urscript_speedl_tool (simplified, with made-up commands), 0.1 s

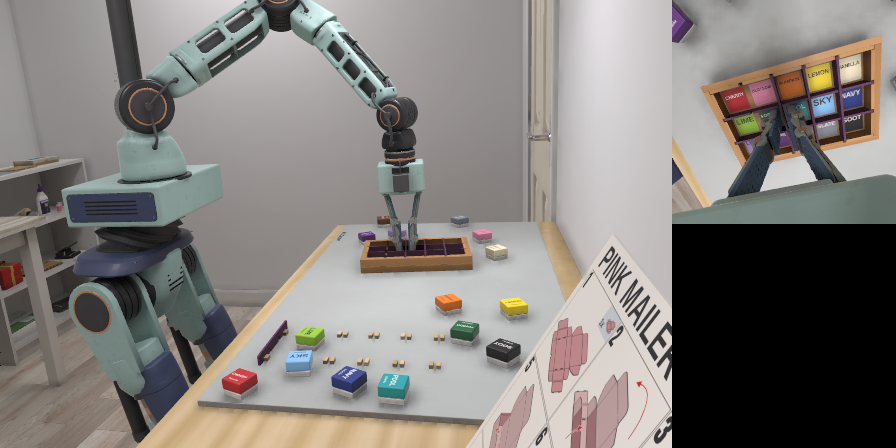R 122 358 1187, 1 100 0, 99 -1 -12, 13. Base. Camera 401, -2 24 97, 100 8 0

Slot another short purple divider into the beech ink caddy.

speedl(in_tool([-0.001, -0.005, -0.023, 0.00, 0.00, 0.00]), a=5)
rq_move(207)
set_base([0.000, 0.000, 0.00])
